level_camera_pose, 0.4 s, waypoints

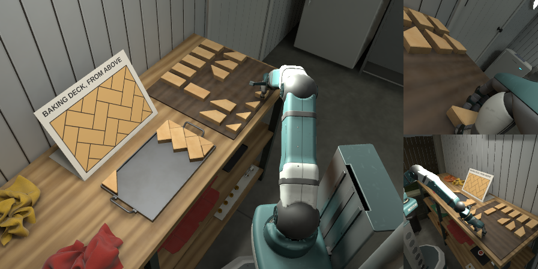R 295 1077 1177, -10 99 11, 21 -8 97, 28, tips 15 23 124, 21 62 126, 5 70 125. Base. Camera 1114, 2 76 65, 100 -3 0
R574769544490599511521492597028t500500500i500500500m500500500 B500500500

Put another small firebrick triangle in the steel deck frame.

R574760544490599511521492598012t501513498i499491498m500495499
